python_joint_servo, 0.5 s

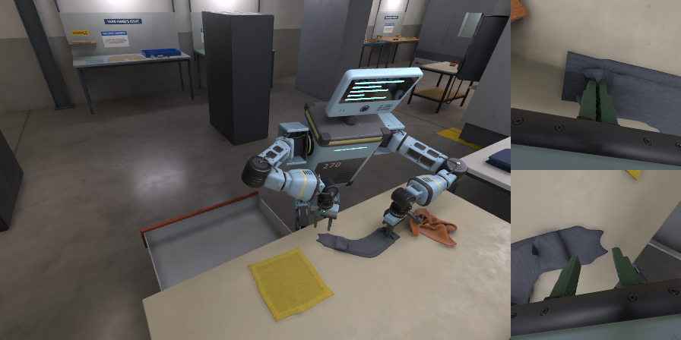R joints 122 50 -115 137 79 -71 123, 343 -188 902, 5 4 -100, -58 -81 -6, 48. L joints 100 37 -97 117 74 -82 104, 400 133 847, 0 0 -100, 38 -92 0, 3. Torso joints 439. Base. Camera 1110 -700 1756, -81 21 -54, 23 97 2
right.servo_j([2.130, 0.865, -1.999, 2.386, 1.372, -1.244, 2.154])
right.gripper.move(0.048)
left.servo_j([1.745, 0.645, -1.693, 2.042, 1.294, -1.428, 1.819])
left.gripper.move(0.003)
torso.move(0.439)
base.move(0.000, 0.000, 0.000)

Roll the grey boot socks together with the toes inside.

right.servo_j([2.048, 0.842, -2.031, 2.357, 1.268, -1.212, 2.181])
left.gripper.move(0.000)
